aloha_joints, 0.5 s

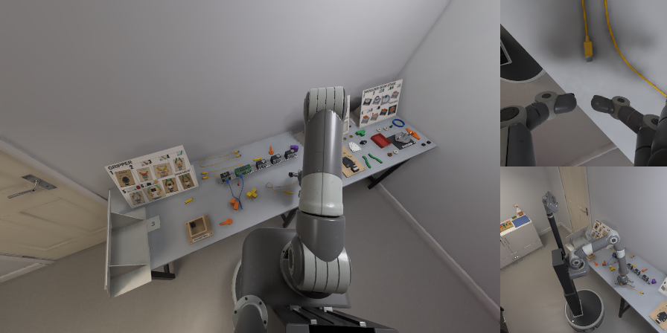R joints 2 58 -16 113 51 19 -55, 491 -134 96, 0 0 -100, 96 -26 0, 18, tips 0 -21 158, 30 121 160, 0 20 160, -30 125 157. Torso joints 987. Base. Camera 11 159 1044, 56 2 -83, 4 -100 0
[0.043, 1.018, -0.280, 1.980, 0.892, 0.331, -0.966, 0.12, 0.000, -0.021, 0.158, 0.030, 0.121, 0.160, 0.000, 0.020, 0.160, -0.030, 0.125, 0.157, 0.987, 0.000, 0.000, 0.000]

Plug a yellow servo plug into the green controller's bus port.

[-0.004, 1.079, -0.238, 1.938, 0.906, 0.282, -0.949, 0.12, 0.000, -0.022, 0.158, 0.030, 0.126, 0.156, 0.000, 0.021, 0.160, -0.030, 0.125, 0.157, 0.987, 0.000, 0.000, 0.000]
